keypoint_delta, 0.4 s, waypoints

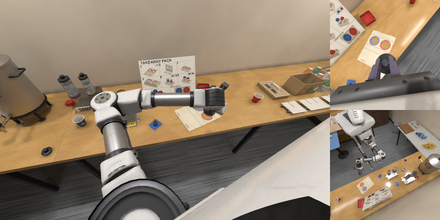R 227 467 434, 29 79 55, 88 0 -47, 22. Base. Camera 703, 0 74 67, 100 0 0

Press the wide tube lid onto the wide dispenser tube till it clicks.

R386426473478501498462501520 B500500500
